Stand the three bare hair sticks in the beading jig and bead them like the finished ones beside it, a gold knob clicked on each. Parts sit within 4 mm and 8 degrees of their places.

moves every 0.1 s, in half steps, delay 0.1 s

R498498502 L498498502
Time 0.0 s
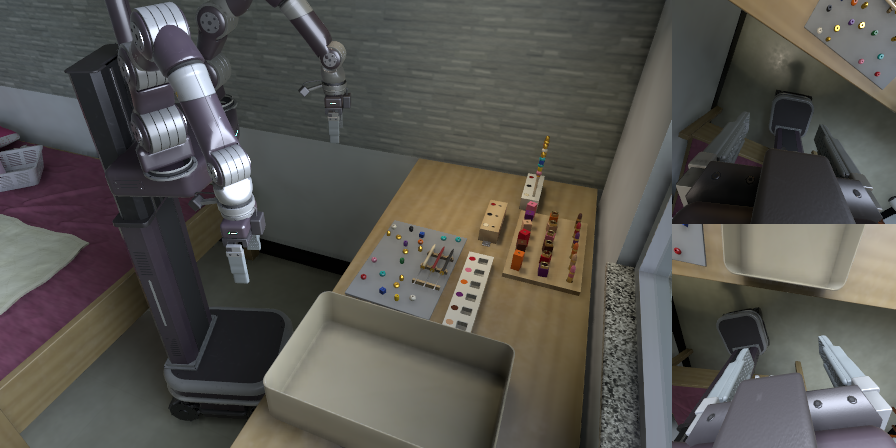C536 R448668443500600501491501400094e418559479 L493664586500600500491500400094e445558596

B501501498
B502503492
B504506483
B507509474
B509512465
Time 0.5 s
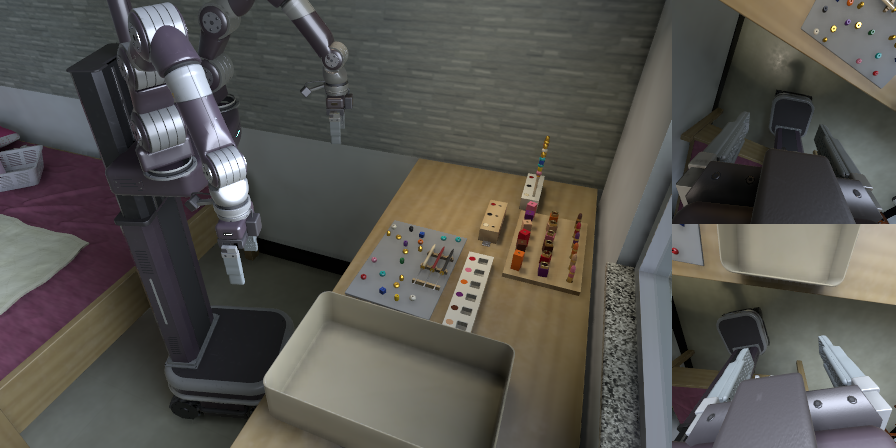C536 R445668442500600501488501401094e417559479 L494664583500600500488500401094e447558595

B511514457
B513516450
B516519443
B518521437
B519523430
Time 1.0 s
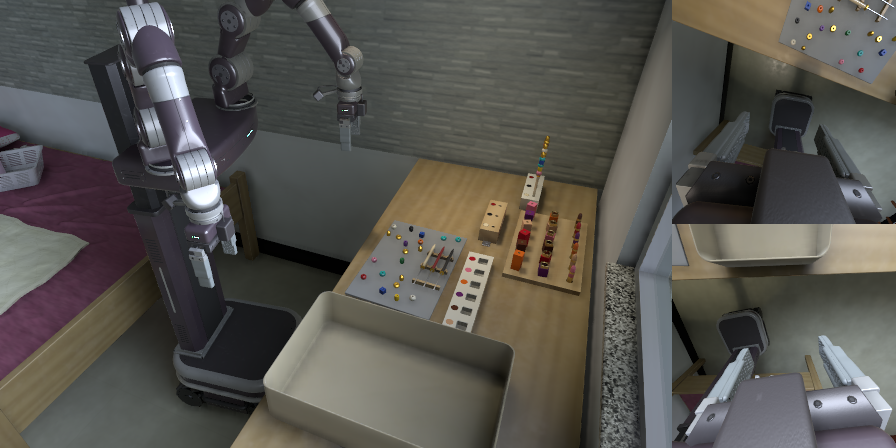C536 R431668440500600501471501404094e411559481 L504664570500600500471500404094e458558591

B520524426
B522526421
B523527419
B524528415
B524528414
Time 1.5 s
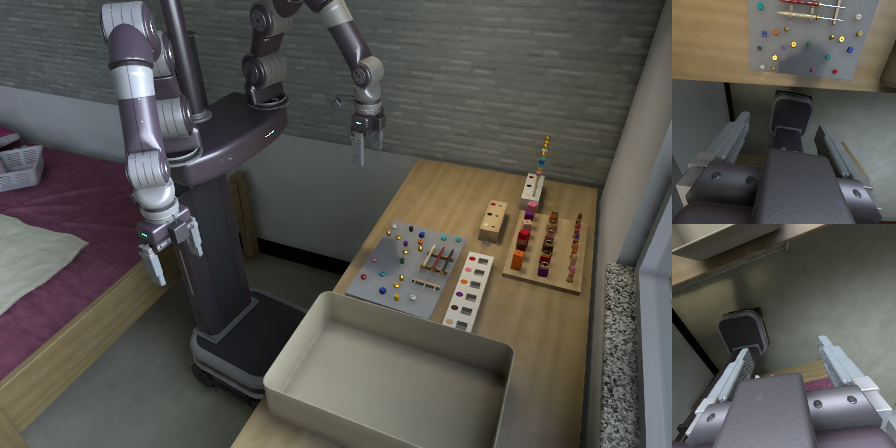C536 R410668442500600501446501416094e401559486 L516664547500600500446500416094e477558580

B524528413
B524527414
B524527415
B523527418
B522526420
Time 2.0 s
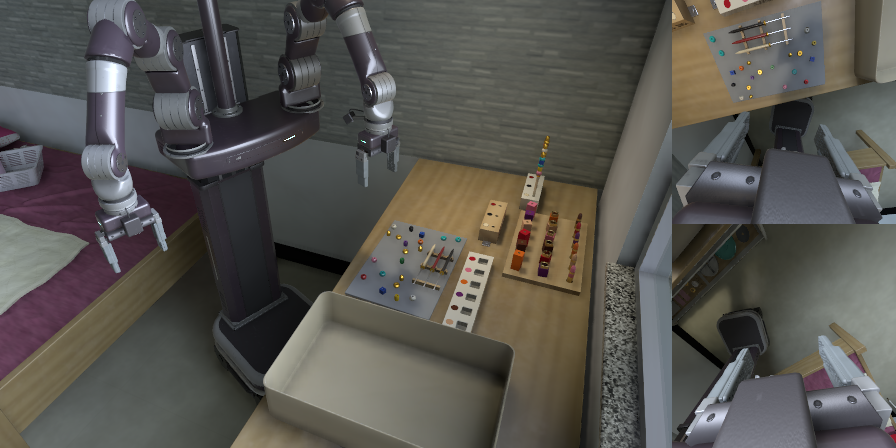C536 R387668451501600500422501437094e392559496 L520664519500600500423500437094e493558562

B521525424
B520523428
B518521435
B516519441
B514518447
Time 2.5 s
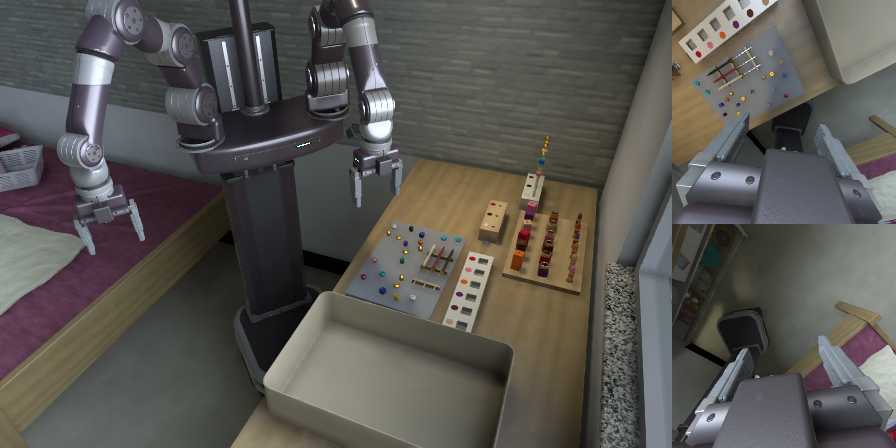C536 R370668463501600500409501459094e387559506 L517664494500600500409500459094e502558543

B512515455
B510513463
B508510471
B505507479
B503503488
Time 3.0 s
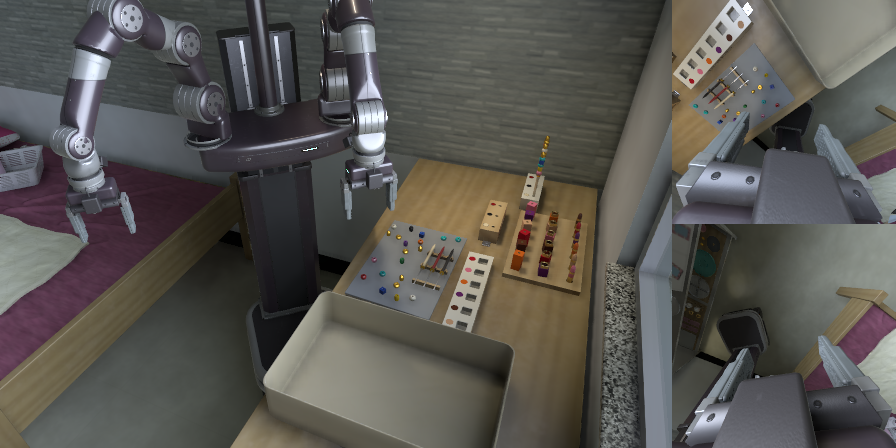C536 R363668472501600500404501472094e386559512 L512664482500600500404500472094e504558531

hold
hold
hold
hold
hold
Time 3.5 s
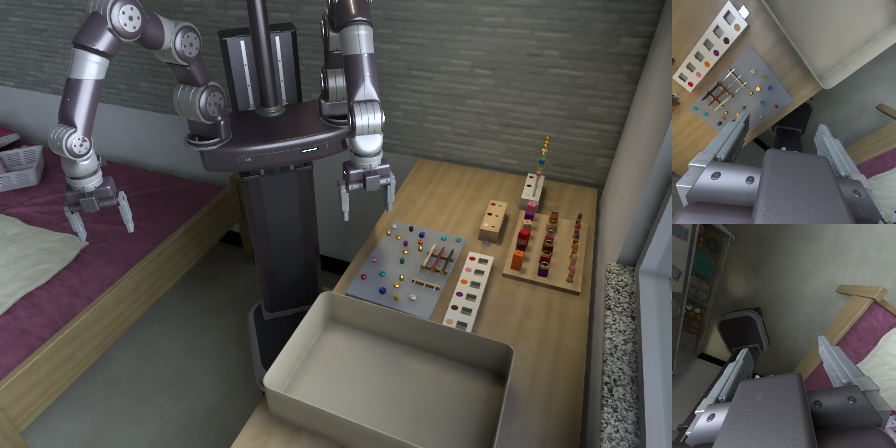C536 R362668473501600500404501474094e385559513 L511664481500600500404500473094e504558529

L521518516506506496460
L540538531512514493460
L555556542517518491460
L564562545519520490466
L568568551519522490500
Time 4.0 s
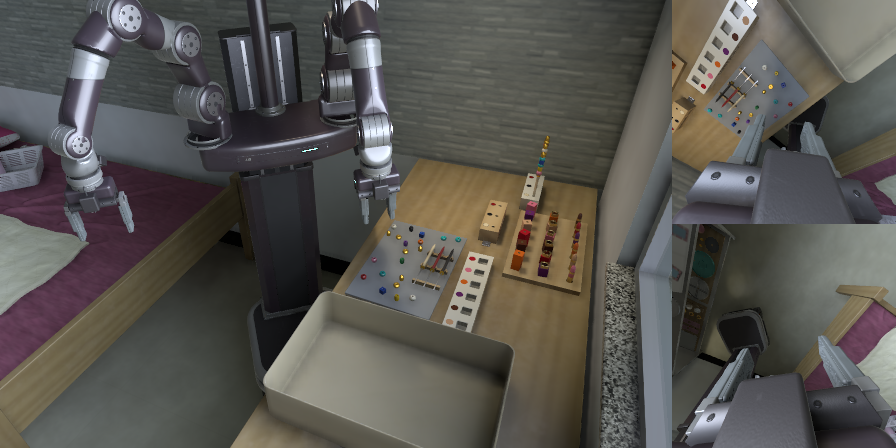C536 R362668472501600500404501473094e385559513 L520673487505599509402507483036e507561525

L568568553519522492500
L568570553521522492500
L568570549521522492500
L566572549520522494500
L566572551520522496500
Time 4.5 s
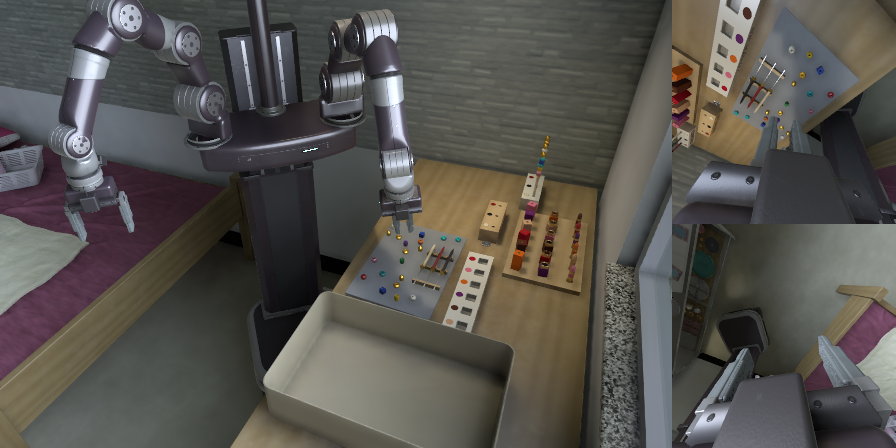C536 R362668472501600500404501474094e385559513 L537691499514596526401513504020e517574517

L566572549522524498500
L566574549522524498500
L564574547522524500500
L562574545524526500500
L558572544524526502500
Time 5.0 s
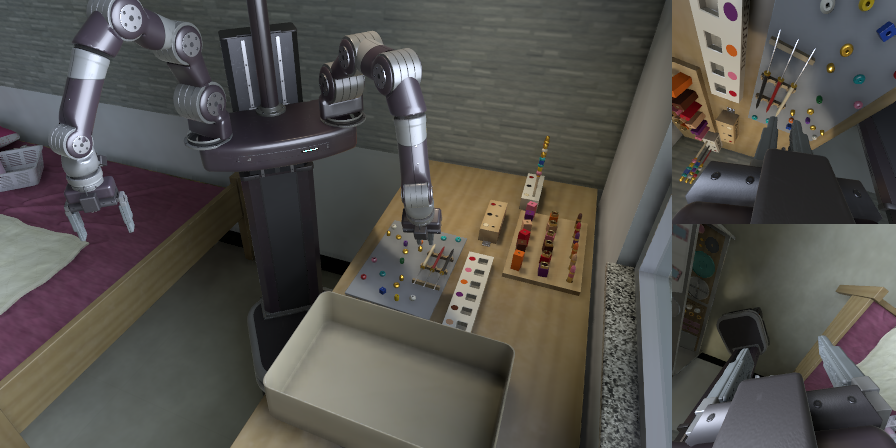C536 R362668472501600500404501473094e385559513 L554711512520589541404509527020e529593511

L551566538522524502500
L540554531518522505500
L528538520512516503500
L515518511506510502500
hold
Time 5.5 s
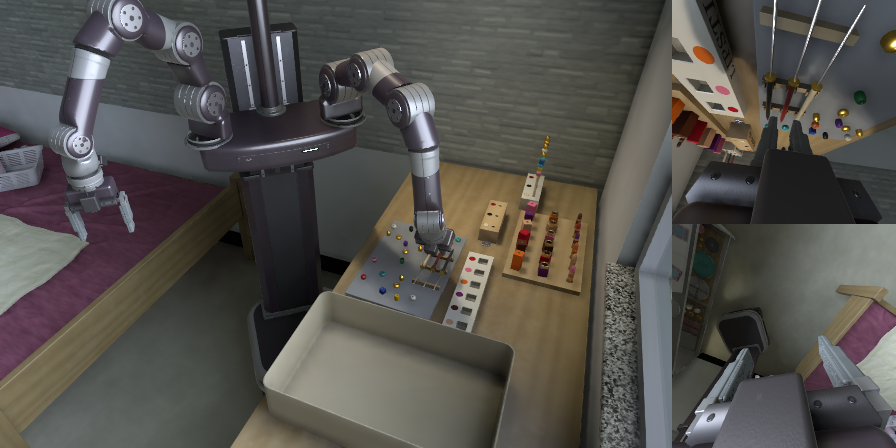C536 R362668472501600500404501473094e385559513 L564725519525582551410500544020e537612510

hold
hold
hold
hold
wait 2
L498518502500498500500
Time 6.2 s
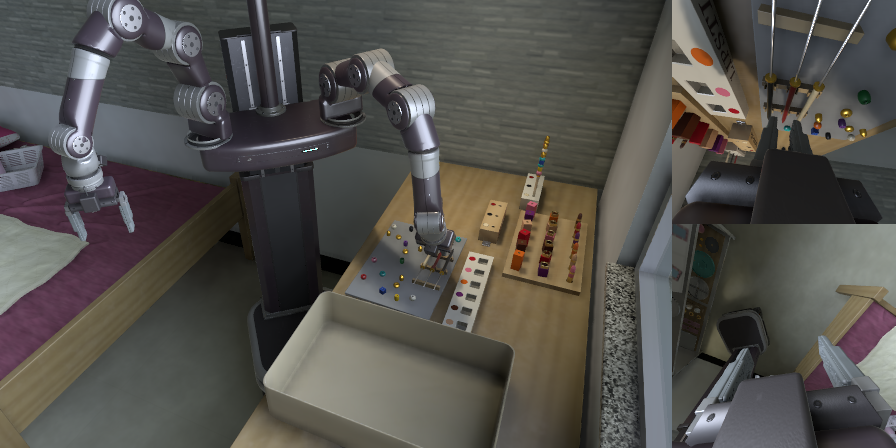C536 R362668472501600500404501473094e385559513 L564725520526582551411500545020e537613510

L496538502500496500500
L498544502
L500534500
L500518500
L500506502
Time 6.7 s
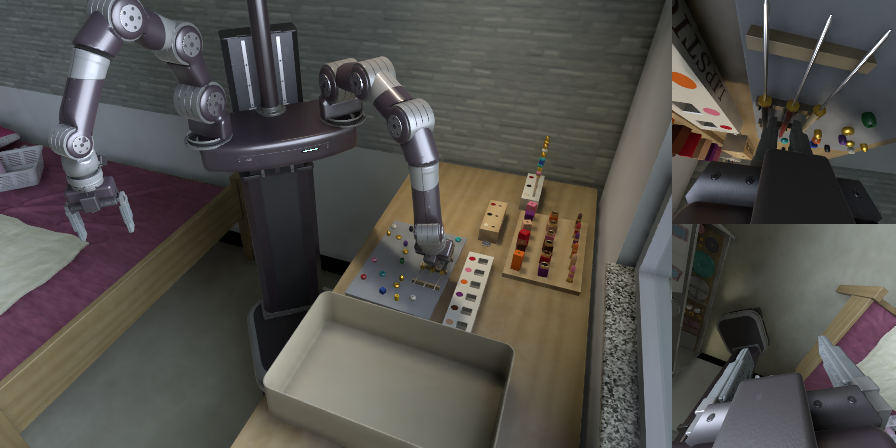C536 R362668472501600500404501473094e385559513 L564734520525582552410499543020e537621509

L500500502
hold
L500498502500500500480
hold
hold
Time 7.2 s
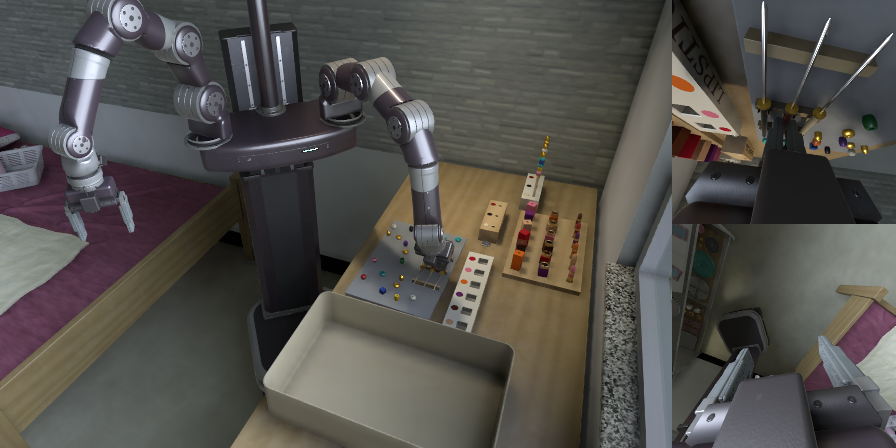C536 R362668472501600500404501473094e385559513 L564734520525582552410500543007e537622509

hold
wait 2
L500474504496496500500
L502452506492492501500
L507450512484484501500
L510462519476476504500
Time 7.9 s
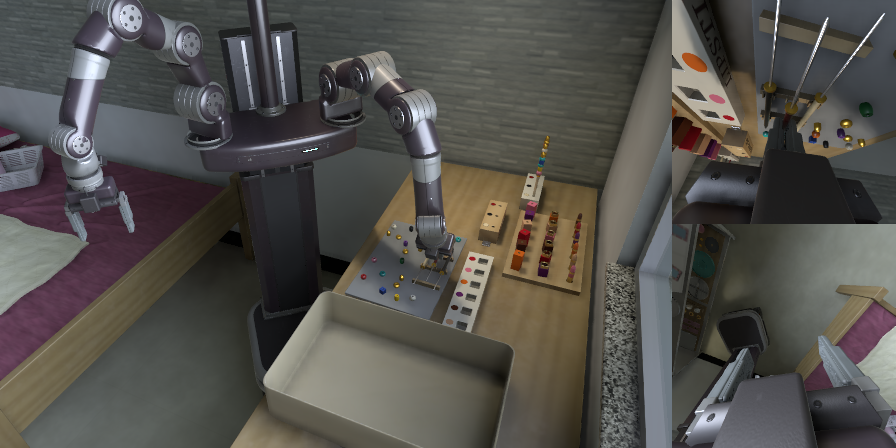C536 R362668472501600500404501473094e385559513 L565728520523584549408501540007e538616510

L514470523472474504500
L516472527472472504500
L518472531472472502500
L519474535472472502500
L521474541472472500500
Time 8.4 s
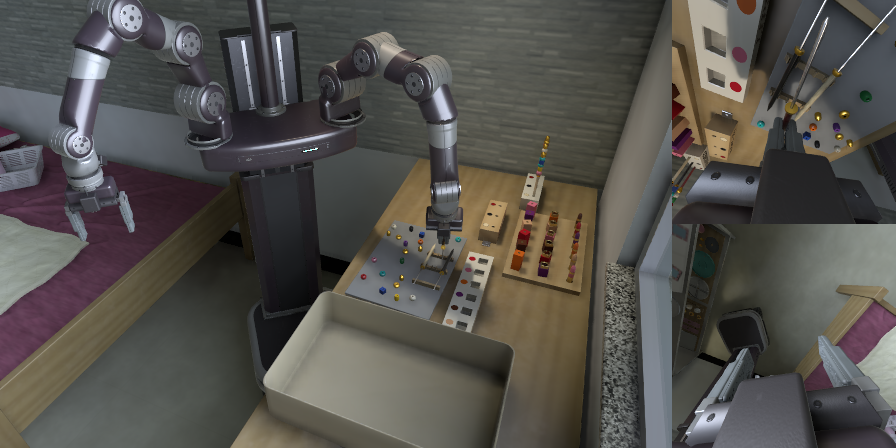C536 R362668472501600500404501474094e385559513 L568720527511595531401506516007e547601522

L523476542472472498500
L528478546472472496500
L530478548472472496500
L532480550474472496500
L534480550473470494500
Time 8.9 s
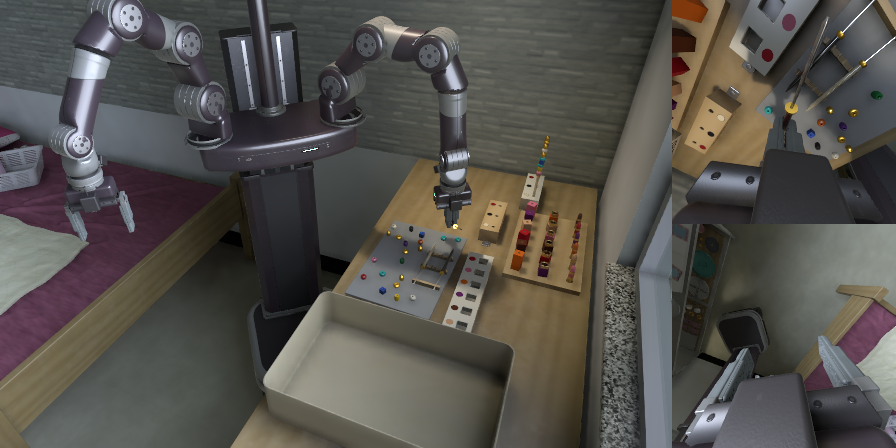C536 R362668473501600500404501473094e385559513 L575715538508599508401509489007e554591540

L536482551473470492500
L538482551473470492500
L538484551475472490500
L540486551475472490500
L542486551475470488500
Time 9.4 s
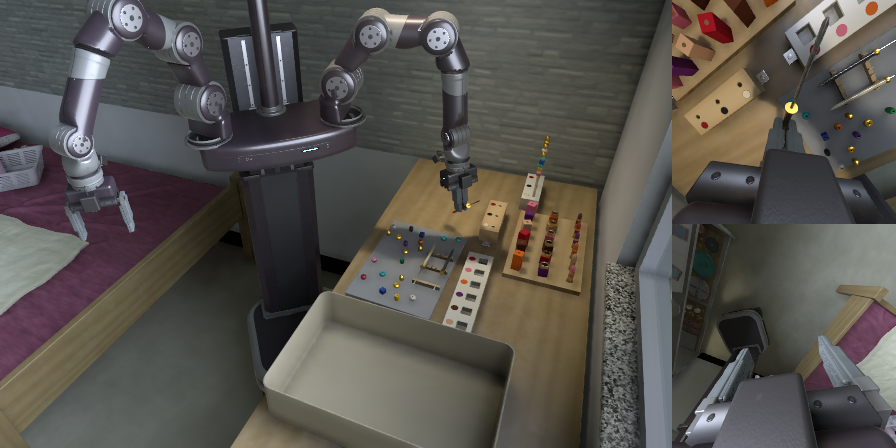C536 R362668473501600500404501473094e385559513 L585711551516598488408510462007e559587560

L544488551477470488500
L546488549477472486500
L546488549477472486500
L546490547477470484500
L545492543479470484500
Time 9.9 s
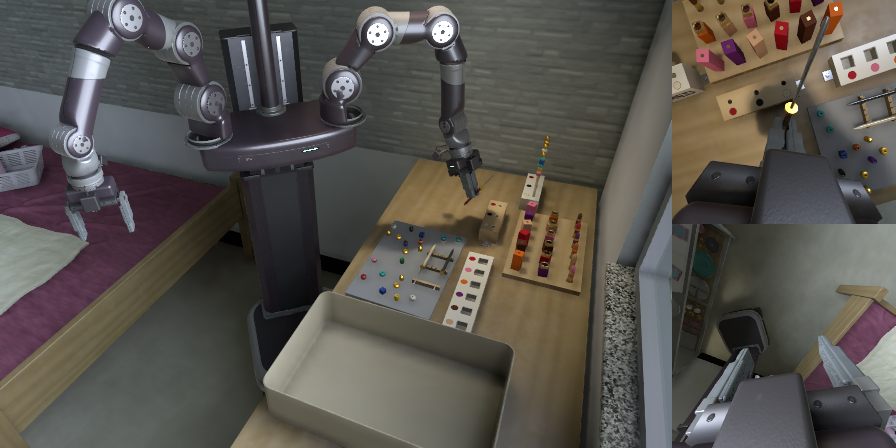C536 R362668473501600500404501473094e385559513 L596708564532591473423509437007e561588577

L547494541479470484500
L549494536481470481500
L549496532480470479500
L548496528480470479500
L548498522482472479500
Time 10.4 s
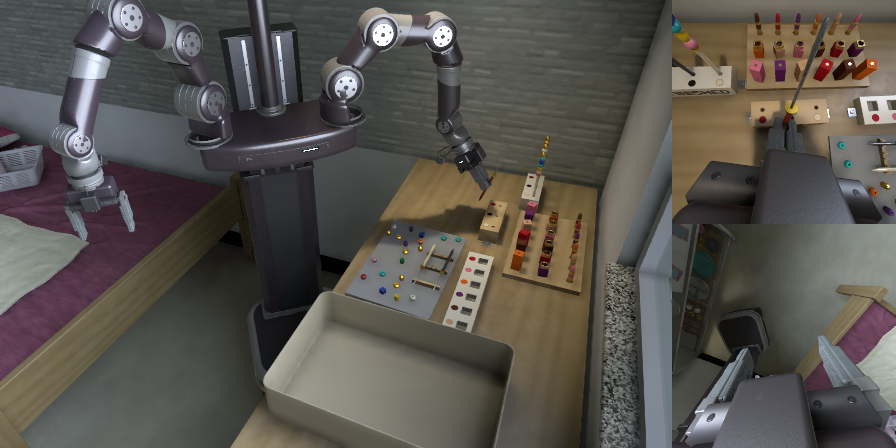C536 R362668473501600500404501473094e385559513 L609707574554578469444506418007e562594588

L548500518484472479500
L545500513484470479500
L541500509484470479500
L533500506489476481500
L524500504491484485500
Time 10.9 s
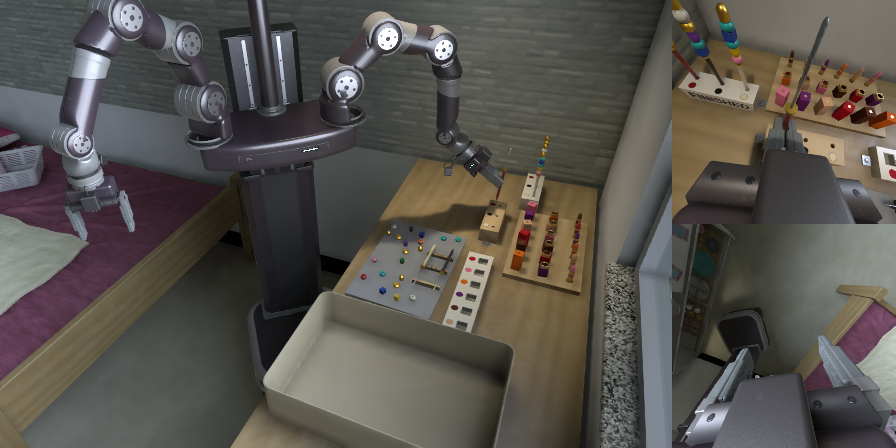C536 R362668473501600500404501473094e385559513 L621707578574562475467501406007e563603589

L512500501495490492500
hold
hold
hold
hold
L498512496
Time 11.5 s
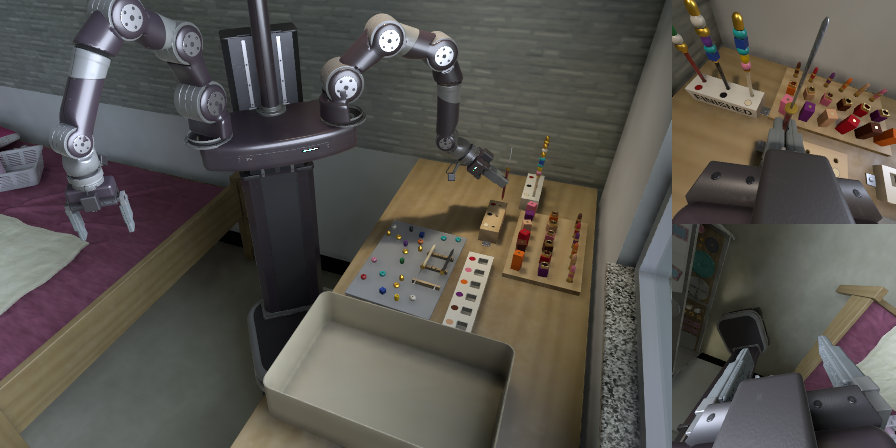C536 R362668473501600500404501473094e385559513 L623707578579558478473500404007e564607588

L496526494
L496534496
L498534498
L498532500
L498530500
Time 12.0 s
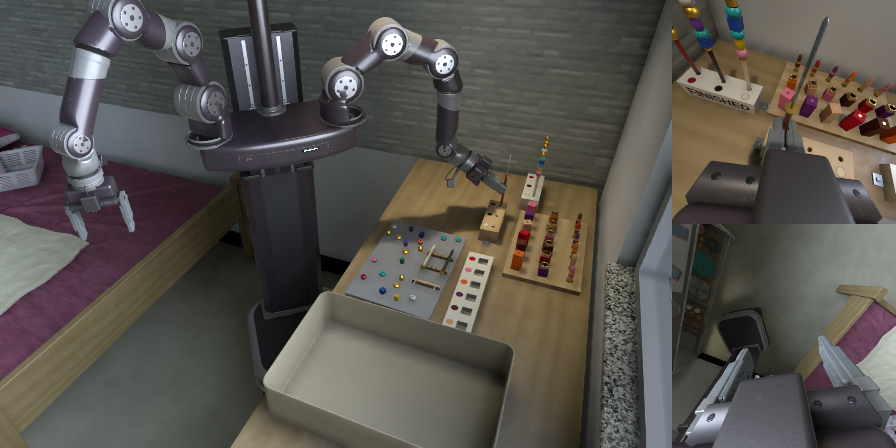C536 R362668473501600500404501473094e385559513 L623714577579558478473500404007e565613588

L498530500
L498530500
L498518500
L498506500500500500518
hold
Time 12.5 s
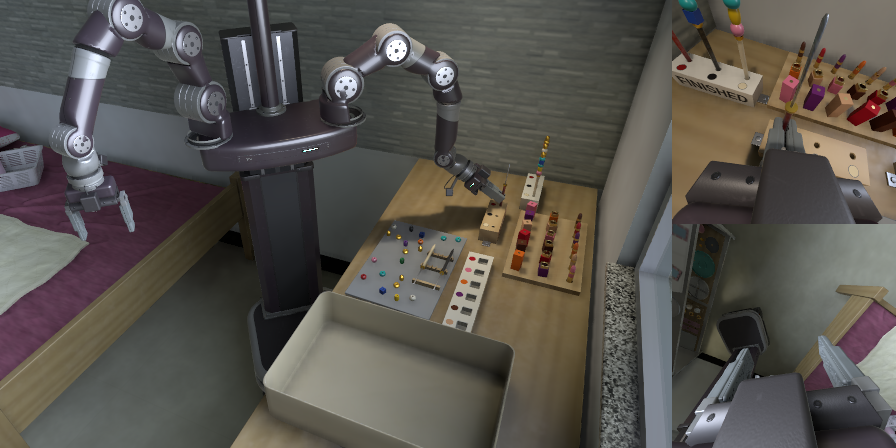C536 R362668473501600500404501473094e385559513 L623721577579557478473500404007e566621588

hold
hold
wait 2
L472484506500502500495
L449470510500504502500
L444470506507514510500
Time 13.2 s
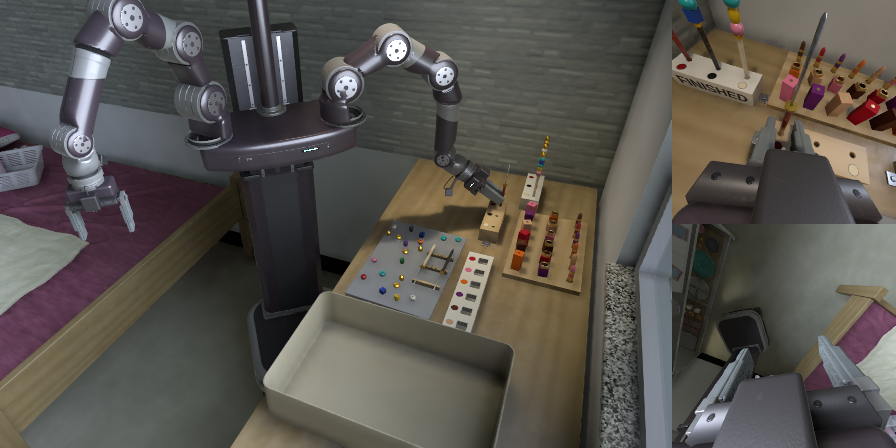C536 R362668473500600500404500473094e385559513 L621721578579558478472500404020e565619589

L458478497511524517500
L465482491516530521500
L467484486516532521500
L466486481518532521500
L464488477520530521500
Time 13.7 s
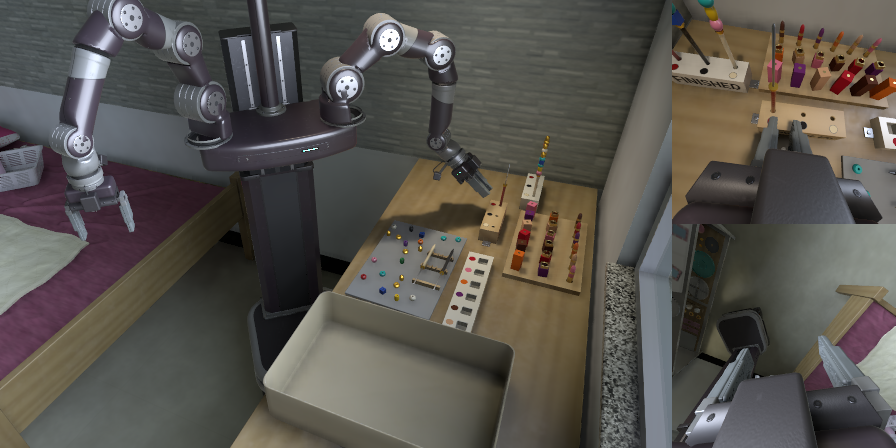C536 R362668473501600500404501474094e385559513 L609715577565570470454504411020e563606592

L464490471520532521500
L461492467519532519500
L463494465521530518500
L463496461521530516500
L463498457521532516500
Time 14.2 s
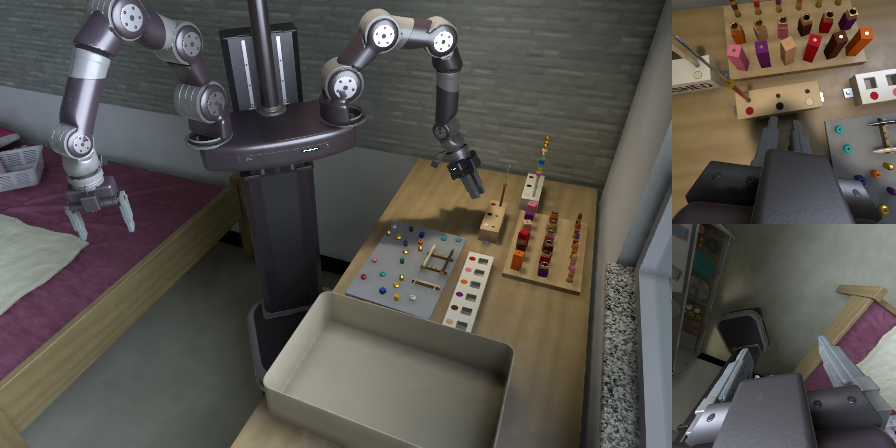C536 R362668473500600500404500473094e385559513 L600713569543585469431509428020e563596585

L464498455523530516500
L464498453525530514500
L464500453525530512500
L464504451523530512500
L466504450523530512500
